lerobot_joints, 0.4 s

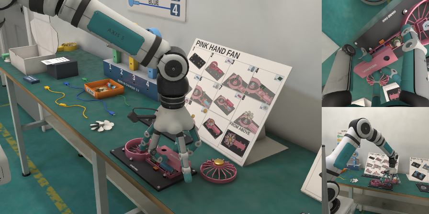R joints 34 26 95 0 58 -37, 525 -312 59, 0 -1 -100, 100 6 0, 33, tips 0 -26 133, 91 -30 144, 11 21 132, -11 21 132, -98 -32 141. Torso joints 521. Base. Camera 63 -948 545, 51 76 -40, 83 -56 0
{"j1.pos": 33.8, "j2.pos": 26.2, "j3.pos": 95.1, "j4.pos": -0.3, "j5.pos": 58.1, "j6.pos": -36.9, "grip.pos": 21, "thumb_x.pos": 0.0, "thumb_y.pos": -26.0, "thumb_z.pos": 133.2, "index_x.pos": 91.0, "index_y.pos": -29.8, "index_z.pos": 144.4, "middle_x.pos": 10.5, "middle_y.pos": 21.4, "middle_z.pos": 131.9, "ring_x.pos": -10.5, "ring_y.pos": 21.5, "ring_z.pos": 131.9, "little_x.pos": -97.8, "little_y.pos": -31.9, "little_z.pos": 141.4, "t1.pos": 521.0, "forward.pos": 0.0, "left.pos": 0.0, "turn_left.pos": 0.0}

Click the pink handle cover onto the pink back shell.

{"j1.pos": 30.4, "j2.pos": 23.6, "j3.pos": 100.1, "j4.pos": 0.0, "j5.pos": 56.0, "j6.pos": -33.7, "grip.pos": 12, "thumb_x.pos": 0.0, "thumb_y.pos": -5.7, "thumb_z.pos": 117.4, "index_x.pos": 90.1, "index_y.pos": -29.7, "index_z.pos": 144.9, "middle_x.pos": 9.0, "middle_y.pos": 2.5, "middle_z.pos": 120.8, "ring_x.pos": -9.0, "ring_y.pos": 2.5, "ring_z.pos": 120.8, "little_x.pos": -99.7, "little_y.pos": -32.6, "little_z.pos": 139.4, "t1.pos": 521.0, "forward.pos": 0.0, "left.pos": 0.1, "turn_left.pos": 0.0}
